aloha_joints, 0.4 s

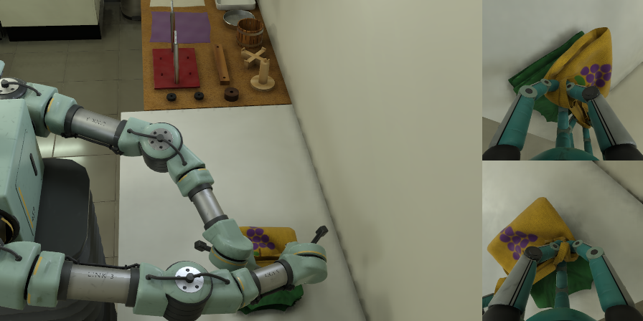R joints 77 13 -88 33 -83 73 -116, 695 -66 887, 12 57 -81, 30 -80 -52, 5, tips 0 -5 147, 7 9 148, -14 6 143. L joints 87 -19 -113 51 -134 111 126, 554 -66 891, 20 42 -89, -4 91 42, 7, tips 0 4 147, 8 -10 147, -16 -8 143. Torso joints 392. Base. Camera 369 -772 1995, 16 69 -71, 98 -16 6
[1.517, -0.326, -1.965, 0.894, -2.346, 1.931, 2.199, 0.05, 0.000, 0.004, 0.147, 0.008, -0.010, 0.147, -0.016, -0.008, 0.143, 1.352, 0.220, -1.539, 0.573, -1.444, 1.278, -2.033, 0.03, 0.000, -0.005, 0.147, 0.007, 0.009, 0.148, -0.014, 0.006, 0.143, 0.392, 0.000, 0.000, 0.000]

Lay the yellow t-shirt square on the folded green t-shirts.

[1.514, -0.318, -1.953, 0.917, -2.352, 1.914, 2.221, 0.05, 0.000, -0.014, 0.136, -0.012, 0.007, 0.132, -0.006, -0.003, 0.138, 1.349, 0.223, -1.537, 0.566, -1.441, 1.282, -2.045, 0.03, 0.000, 0.013, 0.136, -0.014, -0.008, 0.131, 0.002, -0.001, 0.135, 0.392, 0.000, 0.000, 0.000]
